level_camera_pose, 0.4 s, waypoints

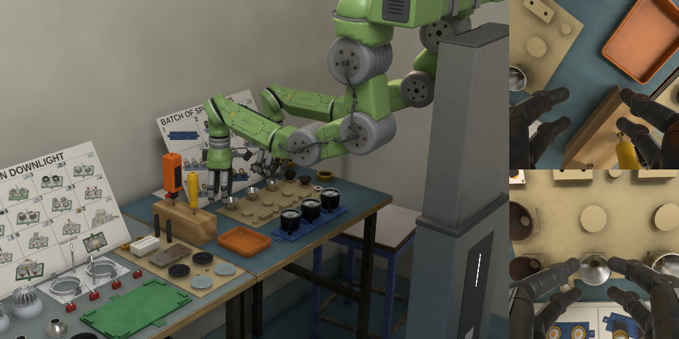R 61 933 2156, 0 100 0, -66 0 -75, 28, tips 18 -22 147, 18 22 146, -18 22 146, -18 -22 146. L -94 880 1880, 0 100 0, -12 0 -99, 52, tips 19 34 147, 18 -34 146, -18 -34 146, -18 34 147. Base. Camera 995, 0 39 92, 100 0 0
R515733789500600500434500425028t500500500i500500500m500500500r500500500 L477720720500600500488500401052t500500500i500500500m500500500r500500500 B500500500

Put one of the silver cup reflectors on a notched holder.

R515737789500600500434500425028 L477720720500600500488500401053t500501499i500499500
